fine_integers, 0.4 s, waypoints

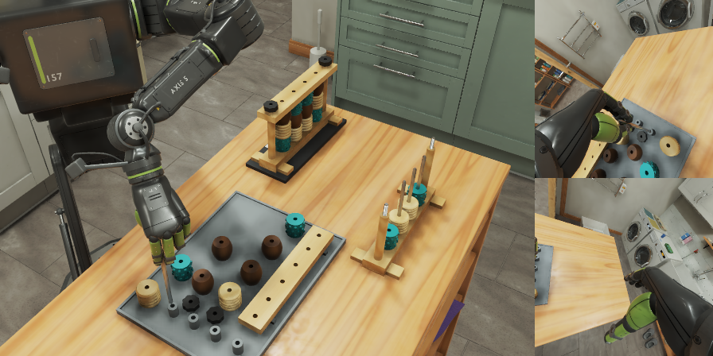R 580 -181 341, 0 0 -100, 100 0 0, 96, tips 15 -12 123, 21 106 124, 4 106 125, -13 107 122, -28 104 102. L 604 68 175, 0 1 -100, -99 -13 -1, 0, tips 15 -39 125, 24 -53 125, 7 -53 125, -10 -41 63, -21 -39 56. Base. Camera 1302 27 938, -71 24 -66, 34 94 -2
57983,-18107,34079,-22195,-22200,33,9600,1493,-1202,12307,2111,10563,12425,394,10632,12533,-1255,10667,12163,-2815,10435,10223,60421,6763,17476,-23582,20644,13,0,1526,-3862,12469,2375,-5270,12550,675,-5334,12542,-961,-4090,6253,-2132,-3944,5649,0,0,0

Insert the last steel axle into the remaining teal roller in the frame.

57955,-18047,34100,-22202,-22203,56,9600,1492,-1201,12307,2113,10562,12425,393,10631,12533,-1256,10666,12164,-2816,10434,10224,59037,19052,24706,-23778,20408,-2,0,1532,-4257,12363,2306,-5015,12462,658,-5162,12469,-967,-4104,6243,-2092,-3939,5686,2,0,0
